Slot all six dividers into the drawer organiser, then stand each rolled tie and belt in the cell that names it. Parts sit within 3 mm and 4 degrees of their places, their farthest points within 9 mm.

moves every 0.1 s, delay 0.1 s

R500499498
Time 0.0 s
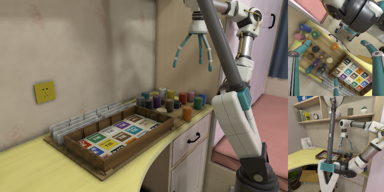C520 R558548495500600500450500413175t500404700i583548700m417548700e634496537

B499505502
B498516506
B496532511
B494546516
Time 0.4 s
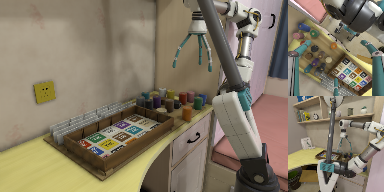C520 R556548492500600499451499413175t500404700i583548700m417548700e633496534

R497498492 B493556519
B493558520
B493555520
B494545517
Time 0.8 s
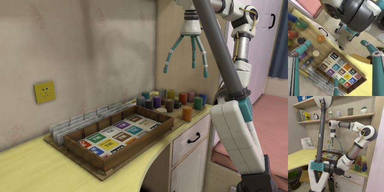C520 R542548464501600500456500410175t500404700i583548700m417548700e618495513

B495532512
B497516507
B500508505
B505514509
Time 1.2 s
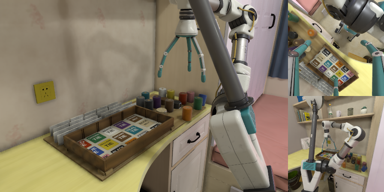C520 R537548450500600500459501409175t500404700i583548700m417548700e610497501

B509530517
B511547525
B512557530
B513559532
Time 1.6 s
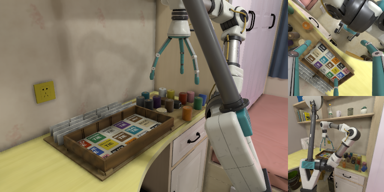C520 R526548439500600498464498407175t500404700i583548700m417548700e597496493

B513554530
B511543526
B508529519
B504513510
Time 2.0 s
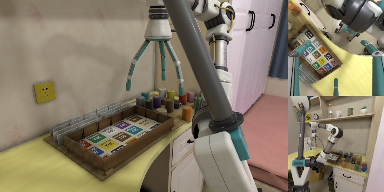C520 R508548410501600501472501404175t500404700i583548700m417548700e575496472

hold
hold
hold
hold
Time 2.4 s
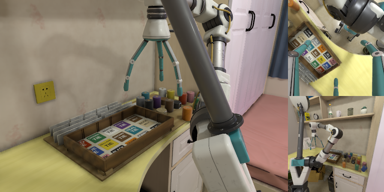C520 R507548412500600499473499404175t500404700i583548700m417548700e572497471

hold
hold
hold
hold
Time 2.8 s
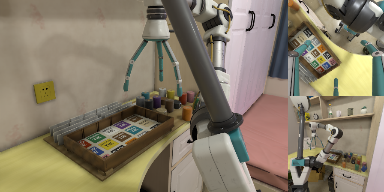C520 R507548410500600500473500404175t500404700i583548700m417548700e571496470

hold
R501499499
R501498498
R502494498e508494495
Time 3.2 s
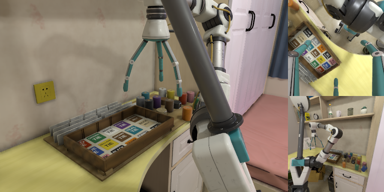C520 R507548410500600500473500404175t500404700i583548700m417548700e571496469

R503489498e515486489
R504484498501500501500e519479485
R504479497e519474485
R502475498e517470485
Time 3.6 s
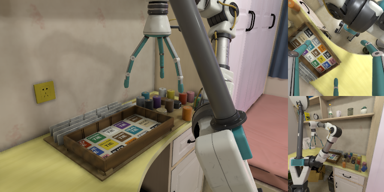C520 R508544410500600500473500404175t500404700i583548700m417548700e575492466

R501471498500500501500e513469488
R502467498e508470494
R502467499e503472499
R501470499e500473501
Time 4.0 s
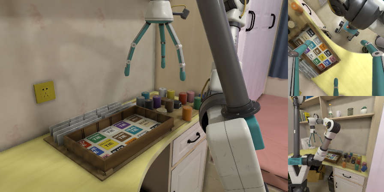C520 R508534410499600500473500404175t500404700i583548700m417548700e581482461

R501472499e500474502
R501473498e500474502
R500473499e500474502
R500472499e500474502
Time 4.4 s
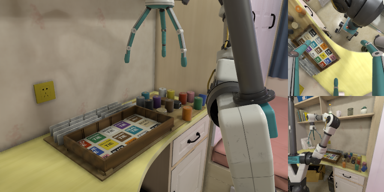C520 R508525410499600500473500404175t500404700i583548700m417548700e581472460

R500473499e500475502
R501474498e499476503
R501475498e499476503
R500474499e499476503
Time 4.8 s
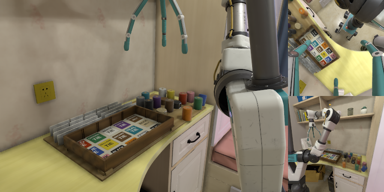C520 R508516410499600500473500404175t500404700i583548700m417548700e581463460

R500473499e500476502
R500473498e499476502
R500474498e499476503
R500473499e499476503
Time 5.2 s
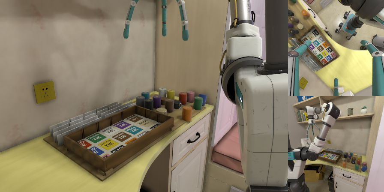C520 R508507410499600500473500404175t500404700i583548700m417548700e581454460

R500474499e499476503
R500474499e499476503
R500473498e499476502
R500474499500500500500e499476502
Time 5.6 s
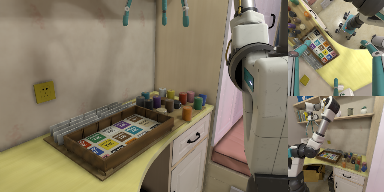C520 R508498410499600500473500404175t500404700i583548700m417548700e581446460

R500474499e499476502
R500473499e499476503
R500473498e499476503
R500472498e498476503
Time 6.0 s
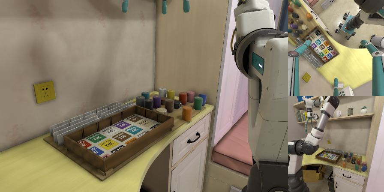C520 R508489410499600500473500404175t500404700i583548700m417548700e580437460

R500473499e498476503
R499473499500500500500e499476502
R500474499e499476502
R500474498e499476502
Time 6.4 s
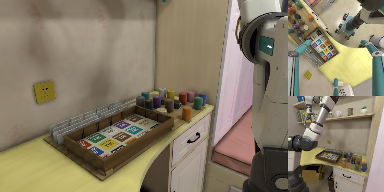C520 R507481410499600500473500404175t500404700i583548700m417548700e580428460

R500473498e499476503
R500473499500500500500e499476503
R500475499e499476503
R500479499e499477504
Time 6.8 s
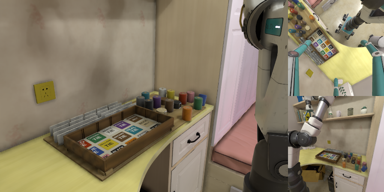C520 R507472410500600500473500404175t500404700i583548700m417548700e579419460

R500483498e499481504
R500488498e499488504
R500493499500500499500e499495503
hold
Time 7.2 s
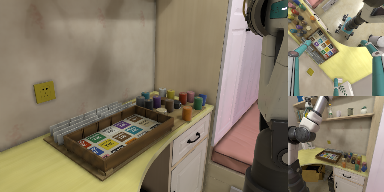C520 R507467410500600500473500404175t500404700i583548700m417548700e579412461

hold
hold
R503503507500499501500t500501500i499500500m501500500
R504509518500497501500t500507500i494497500m506497500
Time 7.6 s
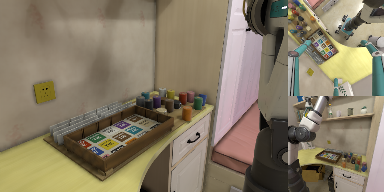C520 R507466411501600500473500404175t500404700i583548700m417548700e578412460

R505518534500494501500t500512500i490494500m510494500
R506523544500493500500t500511500i490494500m510494500e512526536
R507527550501492500500t500511500i491494500m509494500e514531540
R507528552501492500500t500511500i491494500m509494500e515534539
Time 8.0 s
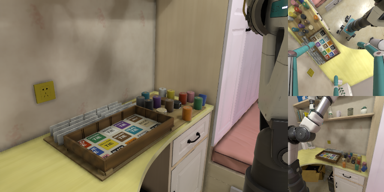C520 R508473422500600499479499402153t500417700i572541700m428542700e582417468

R507529551501491500500t500511500i491495500m509495500e516536537
R507528549501491500500t500511500i490495500m510495500e516536534
R506524543501493500500t500511500i490495500m510495500
R505519534501495500500t500511500i490495500m510494500
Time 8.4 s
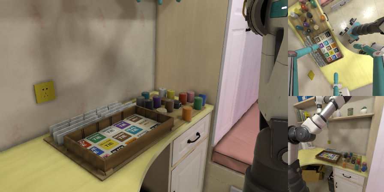C520 R510483440500600500490500401125t500432700i560535700m440535700e586428480

R504511520t500511500i490494500m510494500
R502504508501498500500t500511500i490494500m510494500
Rt500511500i490494500m510494500
Rt500512500i490494500m510494500
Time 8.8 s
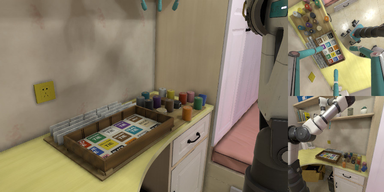C520 R511487448500600500493500400095t500447700i547527700m453527700e589434486

Rt500512500i490494500m510494500
Rt500512500i490494500m510494500
Rt500512500i490494500m511494500
Rt500512500i489494500m511494500
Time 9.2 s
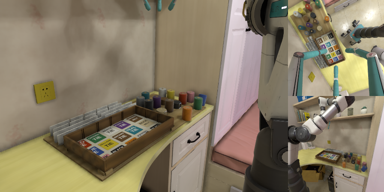C520 R511487448500600500493500400065t500462700i534520700m466520700e589434485

R501498496t500513500i489494500m511494500
R502497496t500513500i489494500m511494500
Rt500512500i489493500m511494500
Rt500506500i495497500m505497500
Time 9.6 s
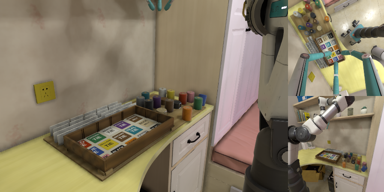C520 R511487447500600500493500400033t500479700i521512700m480512700e589434485

Rt500503500i495497500m505497500
Rt500504498i495497498m505497498
Rt500509497i490494496m510494496
Rt500499500i499500500m500499500
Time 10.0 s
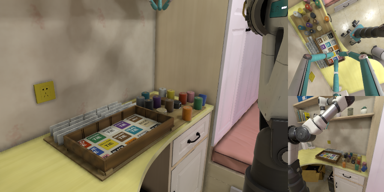C520 R511487447500600500493500400016t500486699i513507699m488507699e589433485

R501499500500500501500t500496502
R501500503t500495502
R502501508500501501500m499501501
R503503514500502501500e512509506
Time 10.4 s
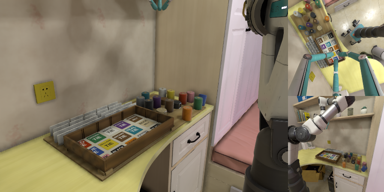C520 R511487448499600500493500400018t500484700i513508699m487507699e590434485

R504504519500503502500e517510507
R506507525500504503500e522512508
R508509529499504503500e524515509
R509513534499504503500e526519510
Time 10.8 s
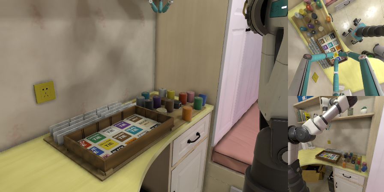C520 R512489456497600500490500401018t500484700i513508699m487507700e594436487

R510516537499504503500e527522510
R511520539499504503500e528526511
R513524540498503503500e529530512
R513529540498502503500e528533512
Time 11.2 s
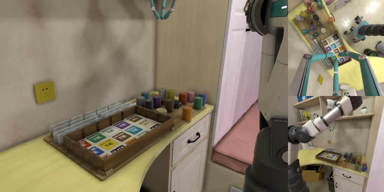C520 R515495469493600498485497401018t500484700i513508699m487507700e603443490

R513534538497501503500e526538513
R512539535497500503500e523542513
R510544531497498502500e520544513
R507549526497497502500e516545512
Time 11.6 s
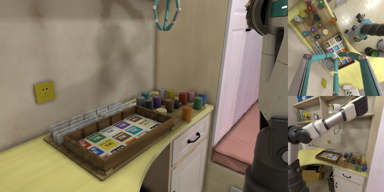C520 R519507482489599494484492402018t500484700i513508699m487507700e612454494

R503554520496495501500e510546512
R499557513496493501500e505548512
R495558507497490501500e498549512
R490558500498488501500e493547511
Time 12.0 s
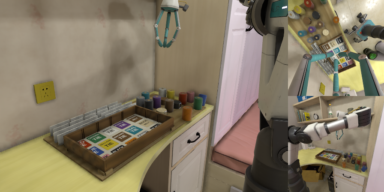C520 R520526489488599487491486401018t500484700i513508699m487507700e616469498

R486558493498486501500e487544510
R483557487499484500500e482538509
R480554482500483500500e478534507
R479551478501482500500e476530506
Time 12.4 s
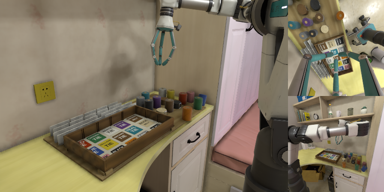C520 R515546487490598483508484402018t500484700i513508699m487507700e612486502

R478547475501481500500
R478542474502480500500
R478538474504479500500e468524503
R478534475505480501500e468502503
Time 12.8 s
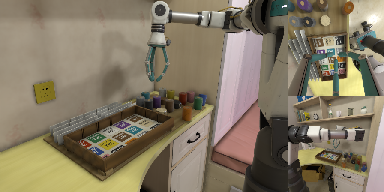C520 R508562479494598482530485406018t500484700i513508699m487507700e601498504

R479529477506480501500e470492503
R481527478507480500500e469492502
R483525479507480500500e467496500
R485521484507482500500e471497499
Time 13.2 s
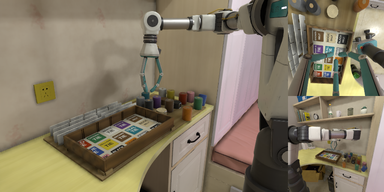C520 R501573472497599488550491414018t500484700i513508699m487507700e590499505

R489516487506484500500e477496499
R491512490506486500500e481497499
R492509492506488500500e483494499
R494507494505491500500e487494499
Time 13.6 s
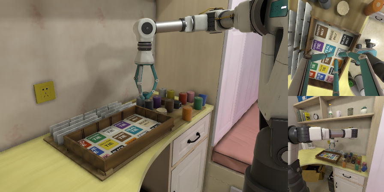C520 R497579469499600495566497425018t500484700i513508699m487507700e581498505

R495505496504493500500
R497503497503495500500
hold
R500500498501498500500
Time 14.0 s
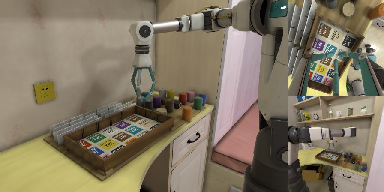C520 R495581468500600499572500430018t500484700i513508699m487507700e576496504

hold
hold
R498499500
R488502503
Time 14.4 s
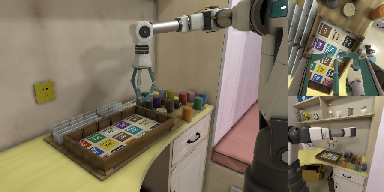C520 R495581468500600500573500431018t500484700i513508699m487507700e575497504

R474507508501499501500
R458512513502499502500
R446516517503498502500
R440517519503498503500e456507488
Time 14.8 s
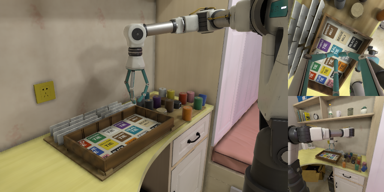C520 R485584471499600501573501432018t500484700i513508699m487507700e570498503

R437518519503498503500e454507485
R437518520503498504500e455507483
R438518520503498504500
R438518520503498504500
